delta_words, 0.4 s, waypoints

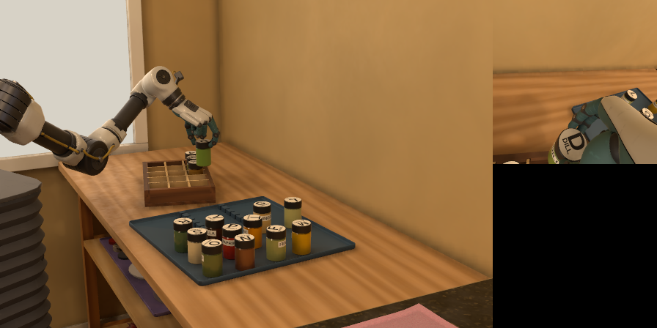R -134 468 1976, 9 96 25, 95 0 -32, 39, tips 15 20 124, 23 74 125, 7 75 125, -10 43 56, -22 42 51. Base. Camera 637, 0 26 96, 100 1 0

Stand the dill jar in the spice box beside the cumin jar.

R left 23 down 5 away 21 tipaway 0 close 15t502518496i500490498m500491498r500500500l501499500 B500500500
